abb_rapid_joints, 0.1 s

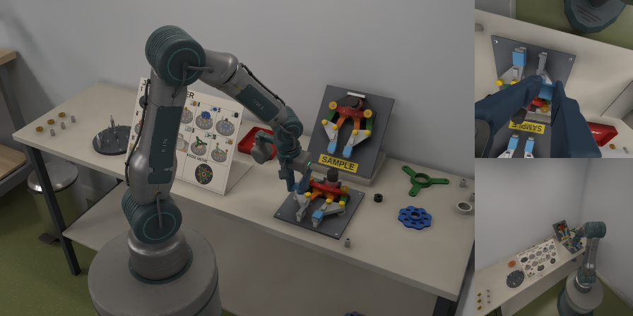R joints 22 11 129 11 31 -39, 438 -139 957, 20 3 -98, -13 99 0, 22. Torso joints 143. Base. Camera -506 -816 1911, 59 56 -59, 66 -75 -5
MoveAbsJ [22.0,10.5,129.0,11.0,30.9,-38.6], vmax, fine, tool0;
g_MoveTo 21.8;
Set_torso [143.4];
Set_base [0.0,0.0,0.0];

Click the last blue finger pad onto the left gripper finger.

MoveAbsJ [25.4,10.3,129.7,11.7,31.4,-45.5], vmax, fine, tool0;
g_MoveTo 0.0;
Set_base [-0.1,0.1,0.0];
